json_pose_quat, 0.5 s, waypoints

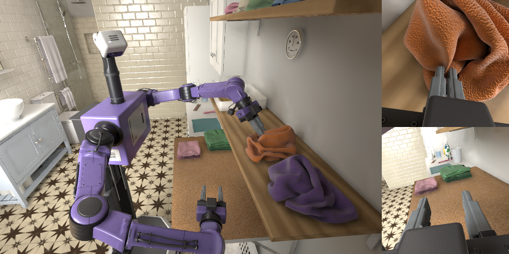R 501 -280 1089, 0 100 -3, 100 0 0, 49. L 696 -79 1237, 55 -33 -77, -71 -67 -22, 6. Base. Camera 507 -817 1647, -12 87 -47, 99 12 -3
{"right": {"position": [0.501, -0.280, 1.089], "rotation": [0.492, -0.507, -0.509, -0.491], "gripper": 0.049}, "left": {"position": [0.696, -0.079, 1.237], "rotation": [0.034, 0.847, -0.407, 0.340], "gripper": 0.006}, "base": [0.000, 0.000, 0.000]}

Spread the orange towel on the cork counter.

{"right": {"position": [0.501, -0.280, 1.088]}, "left": {"position": [0.674, -0.067, 1.303], "rotation": [0.031, 0.844, -0.415, 0.338], "gripper": 0.005}}
